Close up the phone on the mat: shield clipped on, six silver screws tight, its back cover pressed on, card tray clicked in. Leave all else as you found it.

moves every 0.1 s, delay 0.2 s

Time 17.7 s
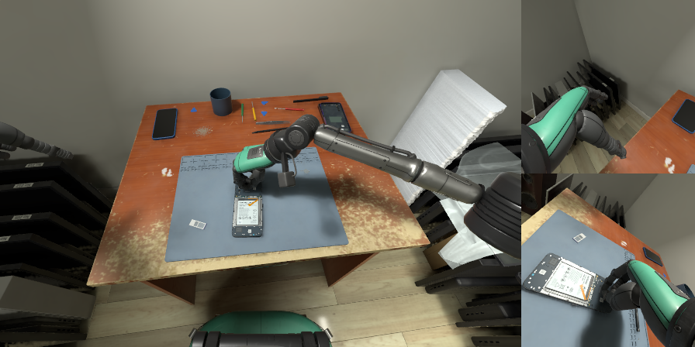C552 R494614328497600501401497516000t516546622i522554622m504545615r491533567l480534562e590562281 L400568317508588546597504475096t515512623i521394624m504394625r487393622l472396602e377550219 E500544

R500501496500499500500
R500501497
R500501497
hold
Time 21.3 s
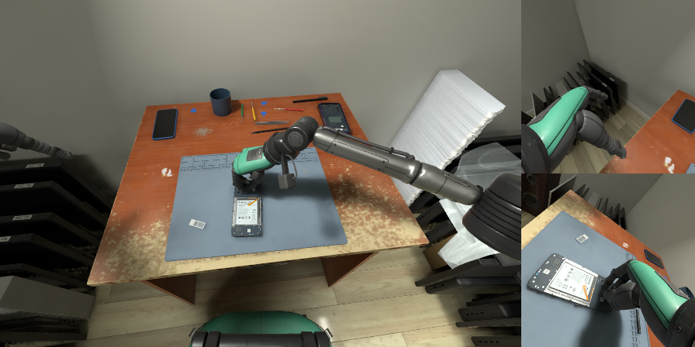C552 R494615328496600502401496514000t517548621i522556623m504545615r491533567l480534562e589562281 L400568317508588546597504475096t515512623i521394624m504394625r487393622l472396602e376550220 E500544

hold
R498521499t506523489
Rt506522490
Rt506521490
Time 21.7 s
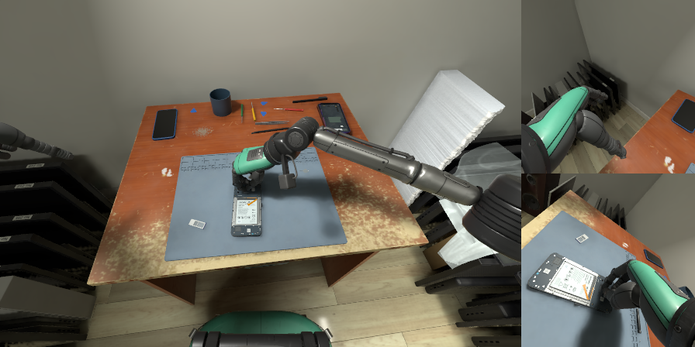C552 R493615328496600501401496514000t517550621i522556623m504545615r491533567l480534562e589563281 L400568317508588546597504475096t515512623i521394624m504394625r487393622l472396602e376550220 E500544

Rt506519491
Rt506516492
R498520499t506514492
R498519499t506513492
R498516499t506511492
R498512499t507511492e499500501
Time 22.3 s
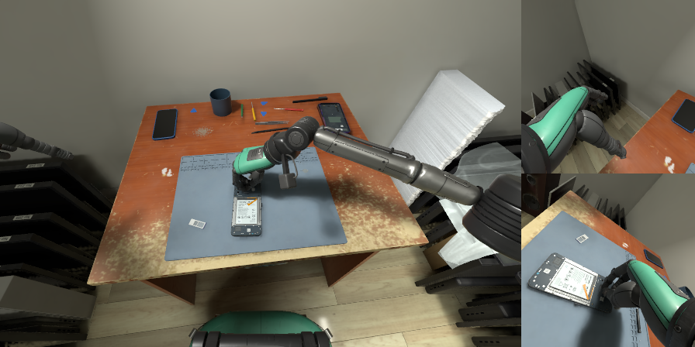C552 R493615328496600501401496514000t517550621i522557623m504544615r491533567l480534562e589563282 L400568318508588546597504475096t515512623i521394624m504394625r487393622l472396602e376550220 E500544

R498508499
R499504499t504507497
R500502499t502505499
R500500499t501504500
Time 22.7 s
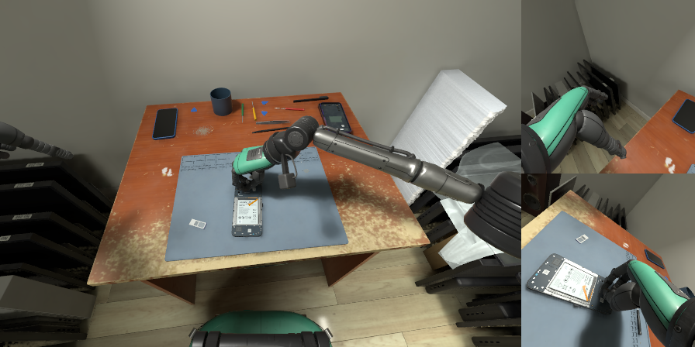C552 R493615327497600501401497514000t517548620i522555622m505543614r491533567l480534562e589562281 L400568317508588546597504475096t515512623i521394624m504394625r487393622l472396602e377550220 E500544

R500499498
R500500498t501504499
R500501498
R500501498
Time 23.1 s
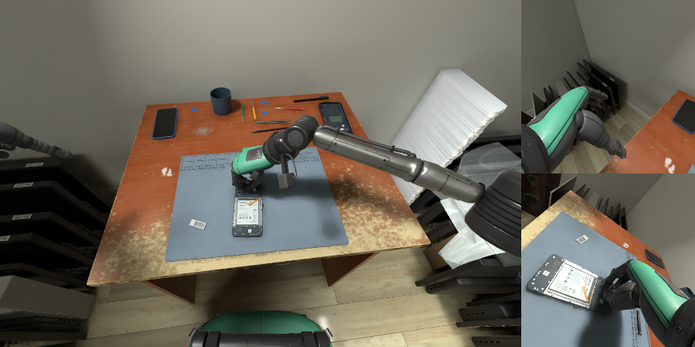C552 R494614326497600501401497514000t516547622i522554622m505543615r491533567l480534562e590561281 L400568317508588546597504475096t515512623i521394624m504394625r487393622l472396602e377550219 E500544

hold
hold
hold
Lm500501500
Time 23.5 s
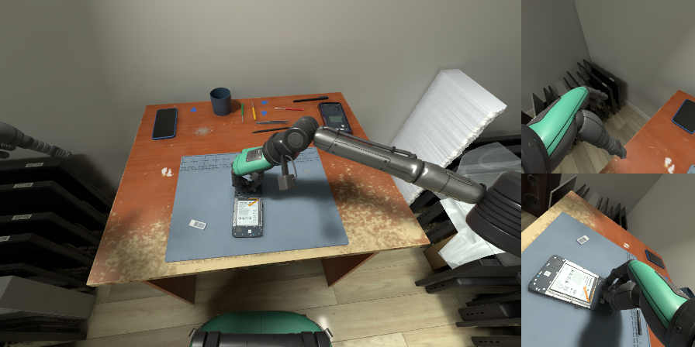C552 R493614326497600501401497514000t516547621i522554622m505543615r491533567l480534562e590561281 L400568317508588546597504475096t515512623i521394624m504394625r487393622l472396602e377550219 E500544

Li498500500m500515500r500508501l500501501
Li496500500m500547485r500538496l502520507
Li495500500m501555465r502563471l505552498
Lm502541453r502553450l507562471
Li498500500m502517464r502526452l505541452
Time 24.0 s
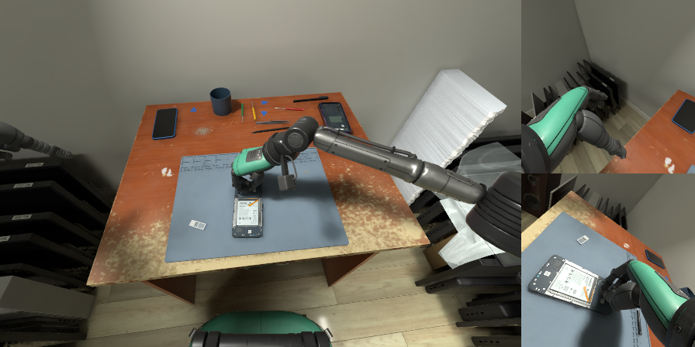C552 R493614326497600501401497514000t516547622i522554622m505543615r491533567l480534562e590561281 L400568317508588546597504475086t515512623i518395624m504428618r487419621l473408608e377550219 E500544

Lm501505483r501505473l502514462
Lm501502495l500500483
hold
R500499500t499483503i500509503m499516510r499506534l500505528 Lt500495501i500505501m500500499r500499498l501499498
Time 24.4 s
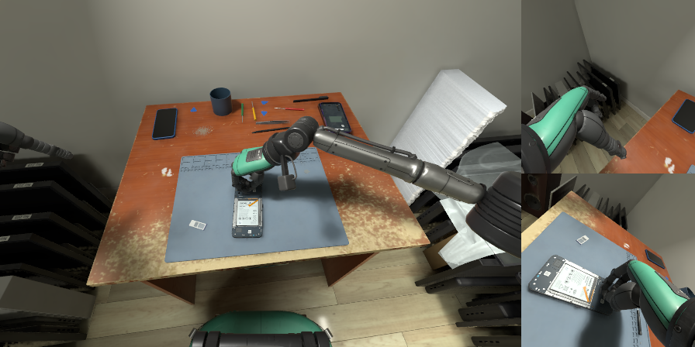C552 R493614326497600501401497514000t516547622i522554622m505543615r491533567l480534562e590561281 L400568317508588546597504475072t515512623i516395624m506456575r490460568l478462563e377550219 E500544

R500496500t499477503i500516504m499524510r496531552l492536547 Lt500489501i500511501
R504488500t499477503i500516503m499523509r496533545l492535540 Lt500488501i500512501
R510478500t499485501m500514503l494528517 Lt500489499i500513495l500500499
R518468501t500495500i499503500r500514505l498513502 Lt500489494i500513487
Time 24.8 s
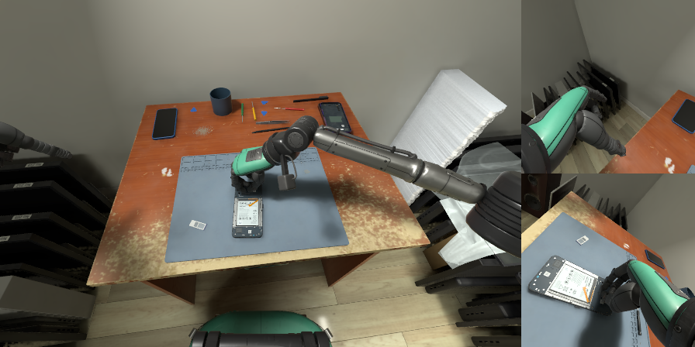C552 R494613326497600500401497514018t515531624i522565625m504561624r488548610l476550602e590561281 L400568317508588546597504475060t515504624i516403625m506456574r490459566l479461560e377550219 E500544

R525461501499502501500t501500500i499500500r500508503 Lt500488486i500513483
R524467500t500501500 Lt501489484i501510488e502505501
R514482500t500501500 Lt501491488i501510495e505513502
R503496499499500500500 Lt501489494i501510499e507519503
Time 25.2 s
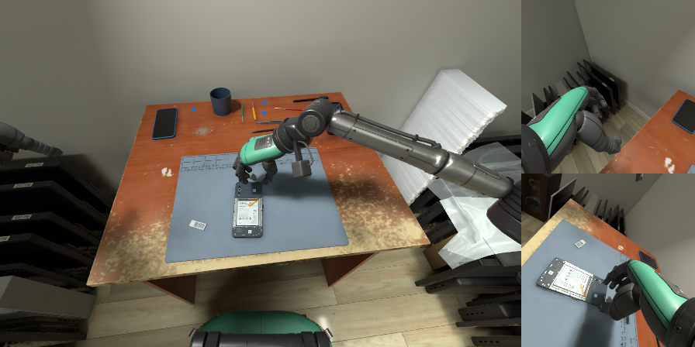C552 R501600326496600500401496516033t515523624i521571626m504570625r487569621l472572609e598555279 L400568317508588546597504475035t516488615i516421610m506456574r490459566l479461560e377551219 E500544

L499501500t500490498i501511500e510524504
R500500500 L500501500t501489500i501505500e511525505
R507495501497504502500 L508503503500503500500i501504500e505511505
R514490501493510504500 L518507507499507501500t501495500e497494507
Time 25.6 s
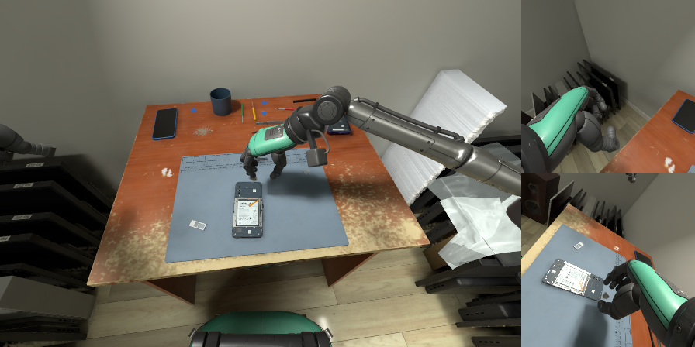C552 R503598326496600500401496516032t515523624i521570626m504570625r487570622l472572609e598555279 L400568317508588546597504475016t517476606i517434608m506456574r490459566l479461560e380560221 E500544

R519487501490514506500 L531512513498512502500t500502498i501507497m500500499
R519489501489515506500 L542517518498516502500t500505500i500501500m500500501
R519491501489516506500 L547520521497518502500t500499500e492479529
R518491501489516507500 L548521521497519502500t501492498i501506498m500500499r500500499l500500499e500495532
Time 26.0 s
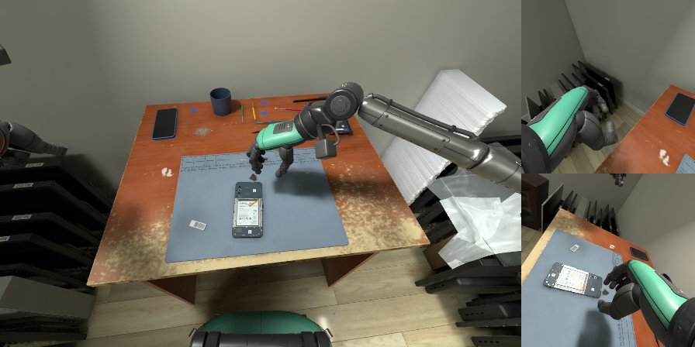C552 R509594326488599489406493533032t515523624i521570626m504570625r487570622l472572609e604554274 L411573322513590543592505461010t517473606i518439607m506457574r490459566l479461560e378555226 E500544

R518490501489516507500 L548520521497519502500t500499500i500499500m500500499r500500501l501500500e510516533
R518491501488516507500 L550521521498519502500t500499500m500499500r500500501
R519490501489516507500 L551520522498520502500m500500501l500500501
R519492500489516506500 L551520522497520502500
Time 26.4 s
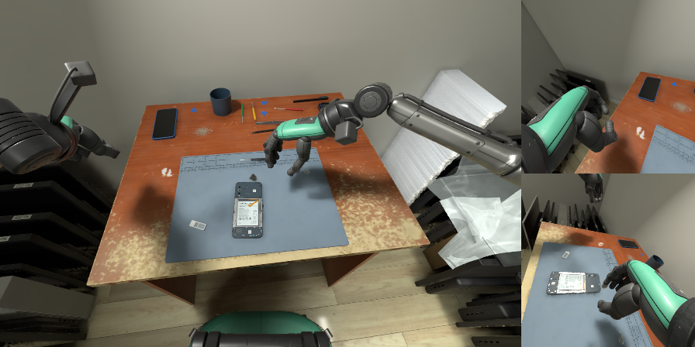C552 R515590326477595480415491552032t515523624i521570626m504570625r487570622l472572609e610552268 L428580329519592535581506441006t518469606i519440607m506457573r490460566l479461559e381558239 E500544

R519491500489516506500e515490485 L551520522497520502500
R518491500488516507500 L551520521498519502500
R519491500489516507500 L550521522498519502500
R519491500489516507500 L550520522498519502500
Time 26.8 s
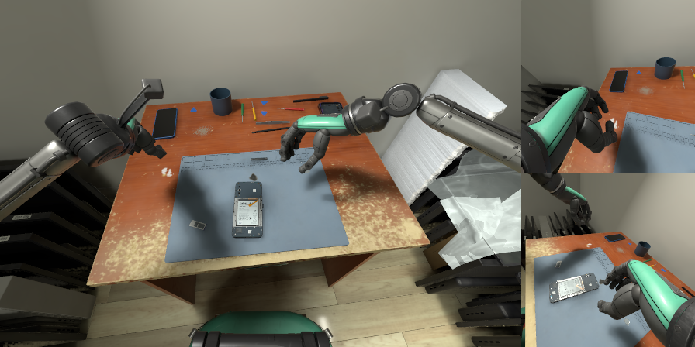C552 R522586325463589472430493571032t515523624i521570626m504570625r487570622l472572609e616549262 L449588337524594526562506422008t518469606i518437608m506456574r490459566l478461560e392570251 E500544

R519491500489515506500 L550520522498519502500e528510526
R518490500489515507500 L551520521498519502500e529507526
R518491499489516507500 L551520522497520501500e530506526
R518492499488516507500 L551521522497520501500e533505526
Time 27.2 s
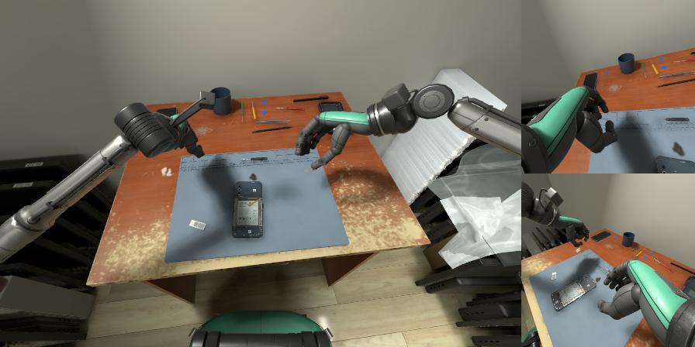C553 R529582325449580469447500585032t515523624i521570626m504570625r487570622l472572609e621545254 L469596345526595516539504408008t518469606i518437608m506456574r490459566l478461560e403574262 E500544

R518491499489516506500 L549520521498518502500
R518491500489515506500 L546520520498517502500
R516493499491513505500 L534521514499513501500
R512494499493510505500 L520522508500508500500
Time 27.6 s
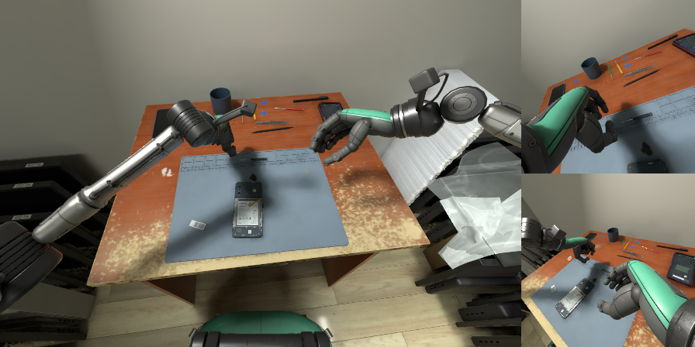C552 R536578325433568471470511595032t515523624i521570626m504570625r487570622l472572609e625540247 L491606354526597503511500401008t518469606i518437608m506456574r490459566l478461560e417575272 E500544

R506496499496506503500 L508520503
L503515501
L501508500
hold
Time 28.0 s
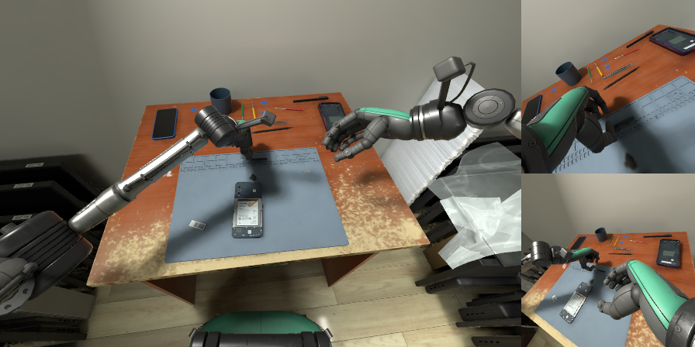C552 R539576325427563473479516596032t515523624i521570626m504570625r487570622l472572609e626538244 L496614356526597501504500400008t518469606i518437608m506456574r490459566l478461560e421577273 E500544

L500500500500500500500
hold
hold
Rt500492500i500489500m500488500r500489500l500488500
Ri501488499m500486498r501481493l502482497
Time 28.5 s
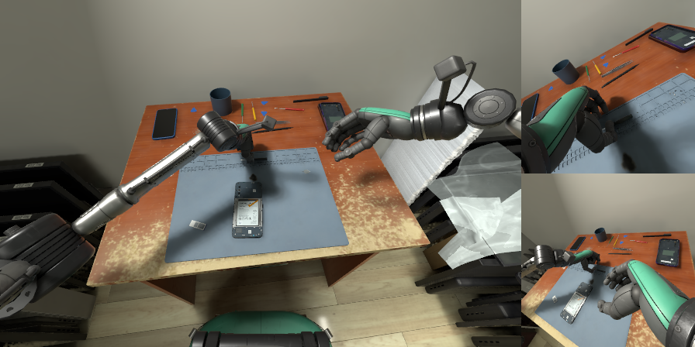C552 R539576325427563473478516596032t515523624i521570626m504570625r487570622l472572609e626538244 L496615356526597501504500400008t518469606i518437608m506456574r490459566l478461560e421577273 E500544

Rt500494500i500487498m501485497r501481492l503483496
Ri500487497m501489496r502482490l505484494
Rr502484489l506485492
Rm500497499r502485488l506486491
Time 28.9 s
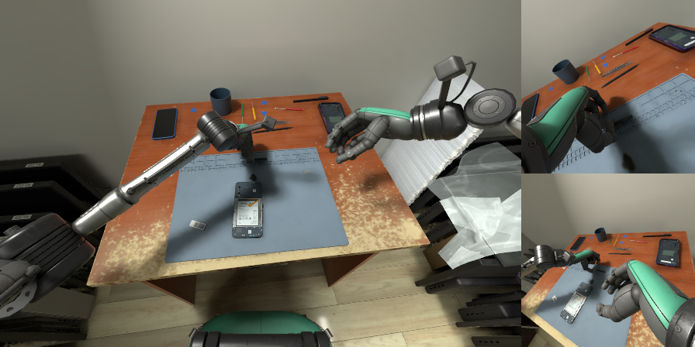C552 R539576325427563473478516596021t515516625i521553624m504552622r489546612l476549604e627538244 L496615356526597501504500400008t518469606i518437608m506456574r490459566l478461560e421577273 E500544

Rr502486486l505487490
Rr502488485l505489489
Rr501492487l504492490
Rr500496490l503496492
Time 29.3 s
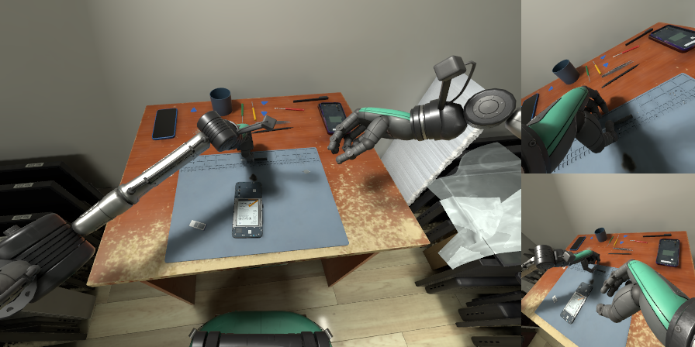C552 R539576325427563473478516596019t515516625i521549623m504550622r491529597l481534593e627538244 L496615356526597501504500400008t518469606i518437608m506456574r490459566l478461560e421577273 E500544

Rr500499492l503498494
Rr500500493l503499494
Rr500501494l503499494
Rr499501494l502500494 L500501500
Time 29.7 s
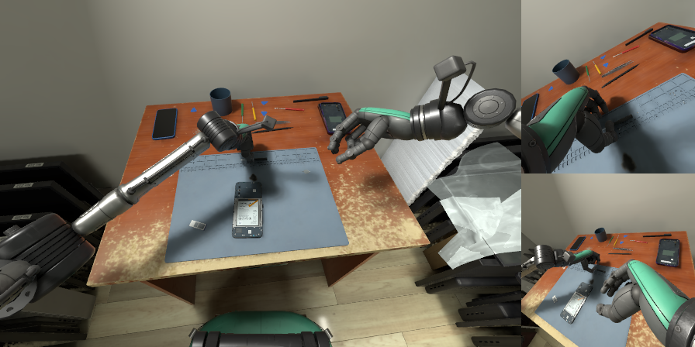C552 R539576325427563473478516596019t515516624i521549623m504550622r492525583l481529583e627538244 L496615356526597501504500400008t518469606i518437608m506456574r490459566l478461560e421577273 E500544

Rr499502495l502500494 L501503499
Rr499502495l502501494 L502507498
Rr499503495l502501494 L502510496
Rr499503495l502501494 L502511496
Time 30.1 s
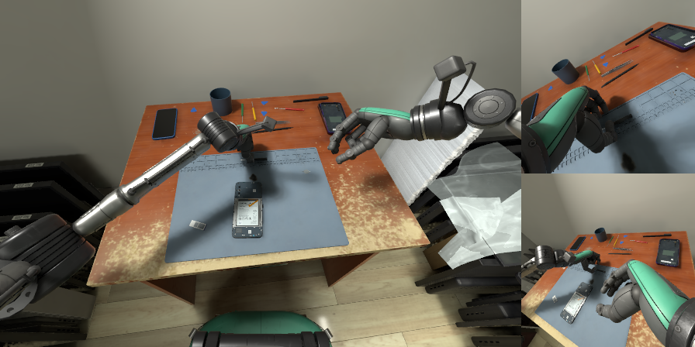C552 R539576325427563473478516596019t515516624i521549623m504550622r492527577l481529577e627538244 L496616356526597501504500400008t518469606i518437608m506456574r490459566l478461560e421578273 E500544

Rr499503495l502501494 L502509497
Rr500503495l502501494 L501506498
Rr500503496l501502495
Rl501502495
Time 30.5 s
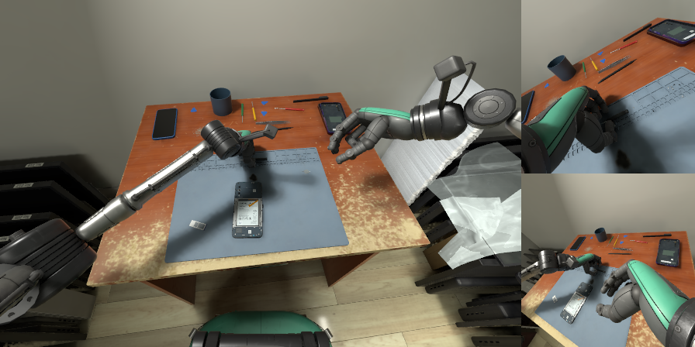C552 R539576325427563473478516596019t515516624i521549623m504550622r491531569l481530569e627538244 L497620354526597501504500400008t518469606i518437608m506456574r490459566l478461560e422579271 E500544

Rl500502495
Rl500502496
hold
Rl501501499 L500500500
hold
L500501500
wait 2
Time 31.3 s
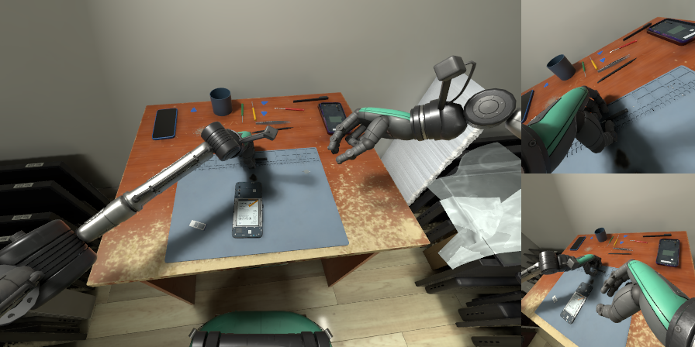C552 R539576325427563473478516596019t515516624i521549623m504550622r491533567l481534562e627538244 L497620354526597501504500400008t518469606i518437608m506456574r490459566l478461560e422579271 E500544

hold
L500500500
hold
L500501500
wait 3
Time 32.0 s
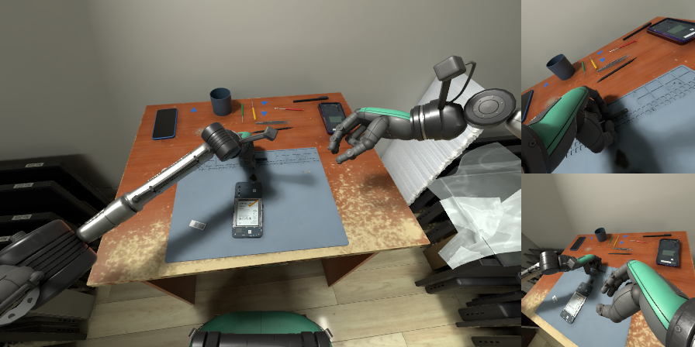C552 R539576325427563473478516596019t515516624i521549623m504550622r491533567l481534562e627538244 L497621354526597501504500400008t518469606i518437608m506456574r490459566l478461560e422579271 E500544

hold
L500500500
L500501500
hold
Lt500501500
hold
Lt500501501
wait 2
Lt500496500i500505500
hold
Lt500496500i500505500
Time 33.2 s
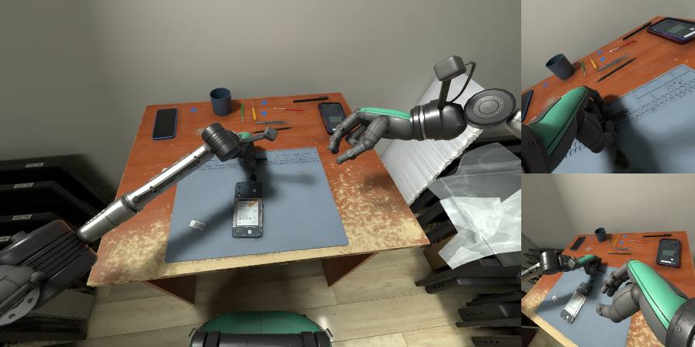C552 R539576325427563473478516596019t515516624i521549623m504550622r491533567l481534562e626538244 L497621354526597501504500400007t518469606i518437608m506456574r490459566l478461560e422579271 E500544

R500500500 Lt500497500i501505500
Li501505500
Lt500498500i501505500
Lt499497500i500505500
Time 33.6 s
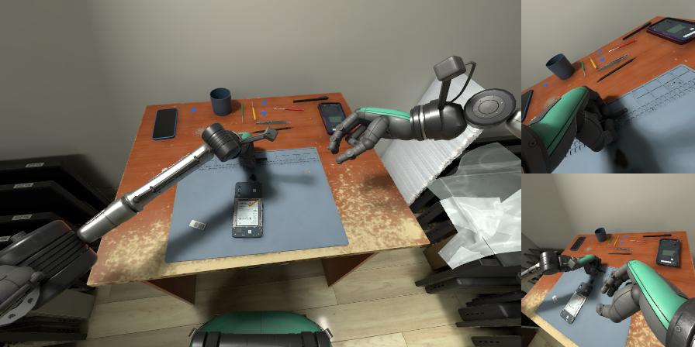C552 R539576325427563473478516596019t515516624i521549623m504550622r491533567l481534562e627538244 L497621354526597501504500400001t518466606i519443608m506457574r490459566l478461560e422579271 E500544

hold
Lt500501500i500501499
Lt500498499i501503498m500500499r500500499l501500498
Lt500496498i501504497m500500497r500500497l501500497
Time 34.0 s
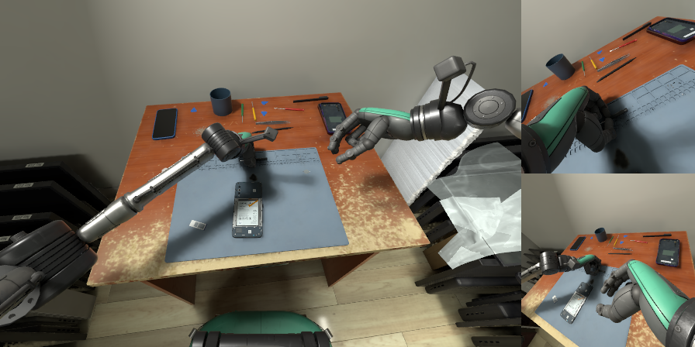C552 R539577325427563473478516596019t515516624i521549623m504550622r491533567l481534562e627538244 L497621354526597501504500400000t518464606i519447609m506457574r490459566l478461560e422579271 E500544

hold
Lt500495498i501505497m500500497r500500497l501500497
Lm500500497r500500497
Lm500500497l501500498
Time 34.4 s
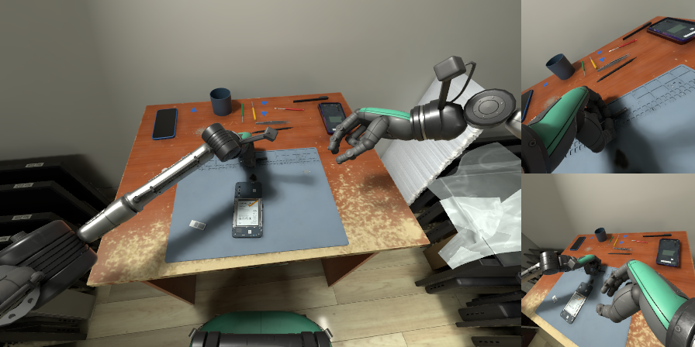C552 R539576325427563473478516596019t515516624i521549623m504550622r491533567l481534562e627538244 L497621354526597501504500400000t518464606i519447608m506457571r490460564l479461557e422579271 E500544

Lm500500497r500500497l500500498
hold
Lm500500497r500500497l500500498
R500500500 L500499500
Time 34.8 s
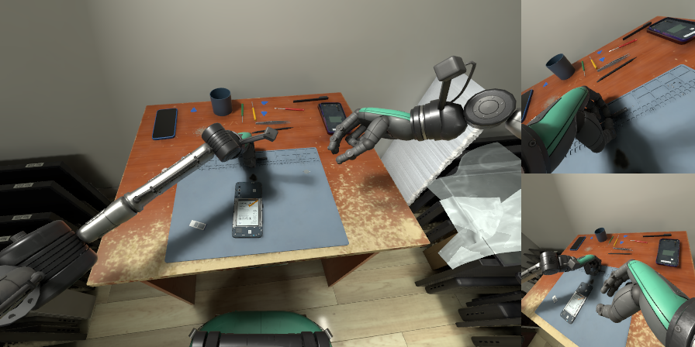C552 R539576325427563473478516596019t515516624i521549623m504550622r491533567l481534562e626538244 L497621354526597501504500400000t518464606i520447608m506456567r490460560l479461554e422579271 E500544

L500497500m500500497r500499498l500499498
L500494500t500496499i500504498m500499498
L500491500t500498499i500503499m500499499
L500490500i500502499m500500501r499499501l500499501
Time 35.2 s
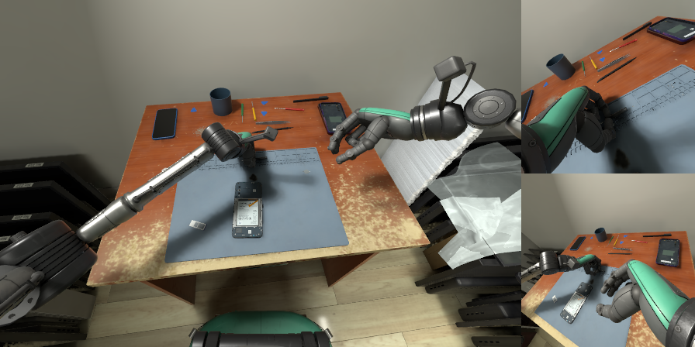C552 R539577325427563473478516596019t515516624i521549623m504550622r491533567l481534562e627538244 L497620354526597501504500400000t518464606i519447608m506456564r490459558l479460552e422579271 E500544

L500489500m500500503l500500502e497495504
L500486500r500500502
L500483499500500499500
L503482494500500496500
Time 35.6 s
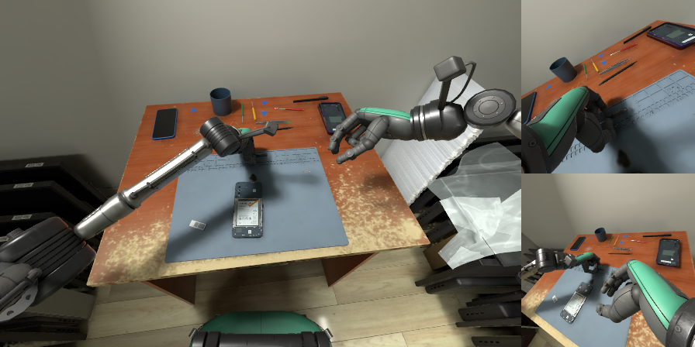C552 R539577325427563473478516596019t515516624i521549623m504550622r491533567l481534562e627538244 L497615354526597501504500400000t518464606i519447608m506456566r490459559l478460554e421578273 E500544

L505482488500501492500
L509486480500501488500
L512491474500501484500
L514494471500502481500
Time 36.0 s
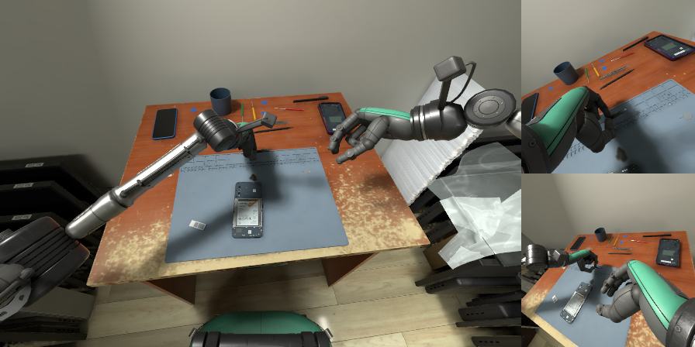C552 R539577325427563473478516596019t515516624i521549623m504550622r491533567l481534562e626538244 L500608349538593501504500400000t518464606i519447608m506456567r490459560l478460554e418578270 E500544

L514494471500502480500
L514494471500502481500
L513494472501501481500e488508474
L514494472501501481500
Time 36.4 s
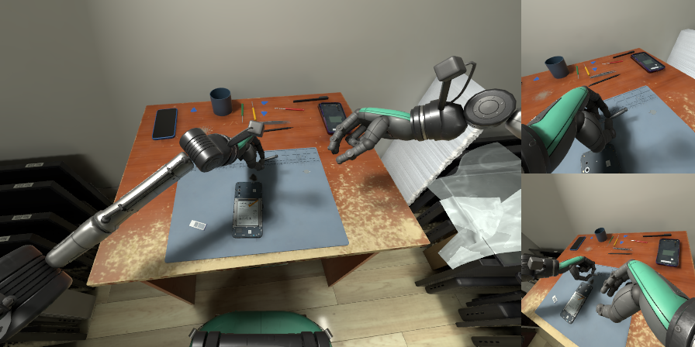C552 R539577325427563473478516596019t515516624i521549623m504550622r491533567l481534562e627538244 L506606338558581500501499400000t518464606i519447608m506456567r490459560l478460554e413583260 E500544

L513495472500501481500
L512496476500502484500
L509497483500501489500
L505497492500501494500m500500501r500500501l501500501
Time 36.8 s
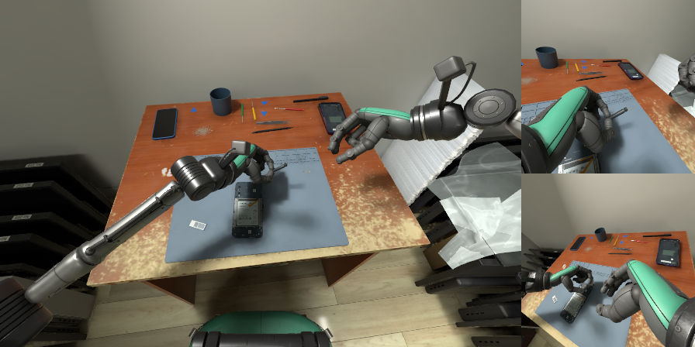C552 R539577325427563473478516596019t515516624i521549623m504550622r491533567l481534562e627538244 L512603327577564500500500400000t518464606i519447608m506456567r490459560l478460554e410586249 E500544

L502499497
hold
hold
hold
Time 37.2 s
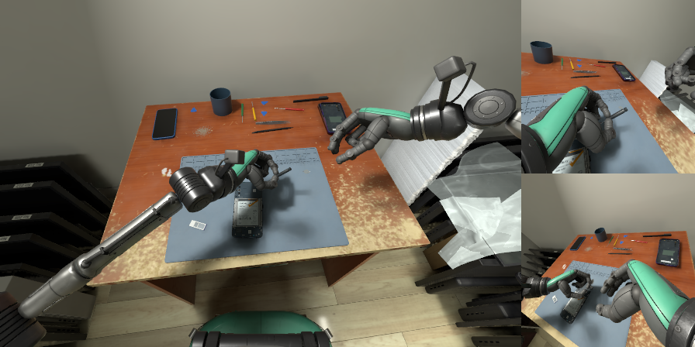C552 R539577325427563473478516596019t515516624i521549623m504550622r491533567l481534562e626538244 L513602325580560499499500400000t518464606i519447608m507456567r490459561l479460555e409587247 E500544

R492505501499500498500
R483512502499500497500
R472519504499499495500
R466523505500499493500
R468521505500500493500
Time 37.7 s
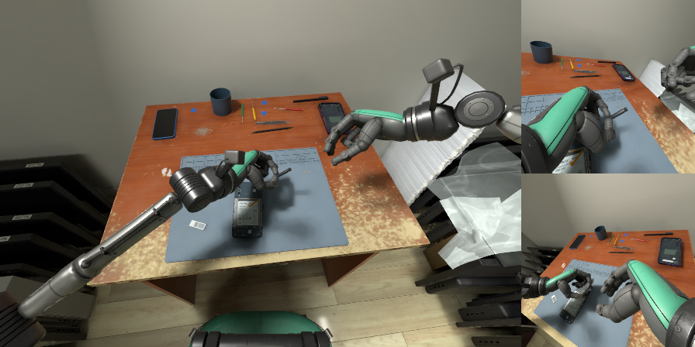C552 R535580326429565472479518596019t515516624i521549623m504550622r491533567l481534562e624542249 L513602325580560499499500400000t518464606i519447608m507456567r490459561l479460555e409587247 E500544

R476516503500500495500
R487508502
R495503500500500499500
hold
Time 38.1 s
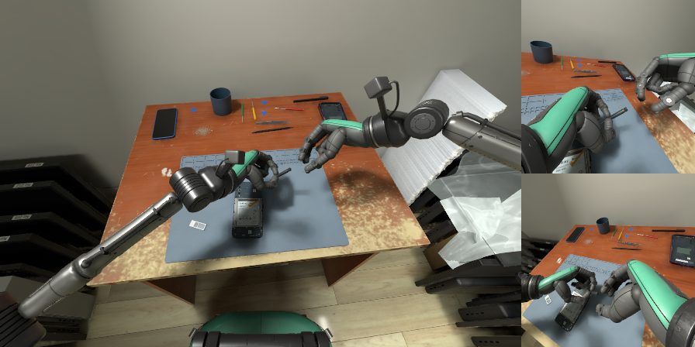C552 R524588327435570471479520596019t515516624i521549623m504550622r491533567l481534562e620547256 L513602325580560499499500400000t518464606i519447608m507456567r490459561l479460555e409587247 E500544

hold
hold
R498502500t500499500
R496505500
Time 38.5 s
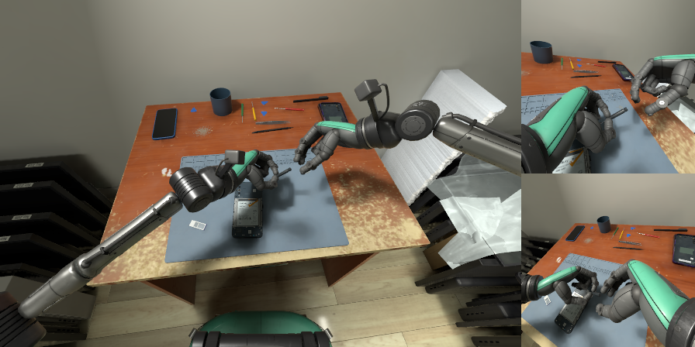C552 R524588327435571471479520596019t515516624i521549623m504550622r491533567l481534562e619548257 L513602325580560499499500400000t518464606i519447608m507456567r490459561l479460555e409587247 E500544

R493508500
R491509500
R489509499
R489509499
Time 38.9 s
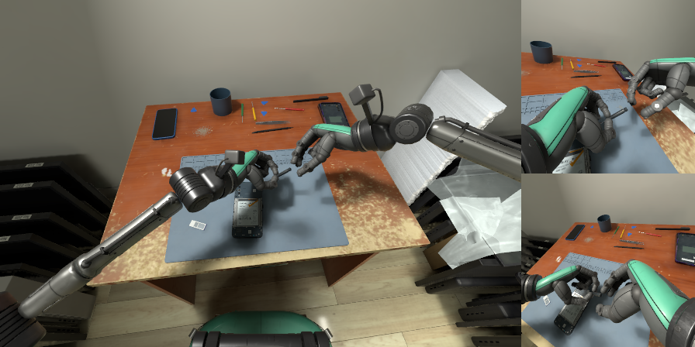C552 R521591327435570471479520596020t515515624i521549623m504550622r491533567l481534562e618549258 L513602325580560499499500400000t518464606i519447608m507456567r490459561l479460555e409587247 E500544

R491509498
R493507498
R497504498
R499501498
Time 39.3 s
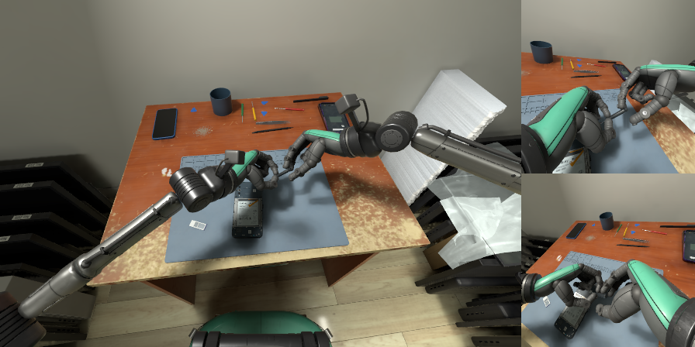C552 R517594327435570471479520596020t515515624i521549623m504550622r491533567l481534562e616552259 L513602325580560499499500400000t518464606i519447608m507456567r490459561l479460555e409587247 E500544

hold
Ri499501500
hold
hold
